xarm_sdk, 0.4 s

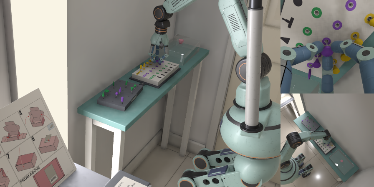R 451 -82 65, 1 1 -100, 100 2 1, 15, tips 0 -15 147, 13 8 147, -13 8 147. Base. Camera -288 1576 872, 39 -78 -49, -87 -48 9
arm.set_servo_cartesian([451.5, -81.8, 65.2, 179.6, -0.3, 91.2])
arm.set_gripper_position(88)
arm.move_thumb(0.0, -15.1, 146.6)
arm.move_index(13.2, 7.6, 146.6)
arm.move_middle(-13.5, 8.1, 146.7)
base.move(0.0, 0.0, 0.0)

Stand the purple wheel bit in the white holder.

arm.set_servo_cartesian([450.9, -81.4, 56.2, 179.6, -0.3, 91.2])
arm.set_gripper_position(87)
arm.move_thumb(0.0, -16.2, 146.6)
arm.move_index(14.3, 8.6, 146.6)
arm.move_middle(-14.4, 9.1, 146.7)
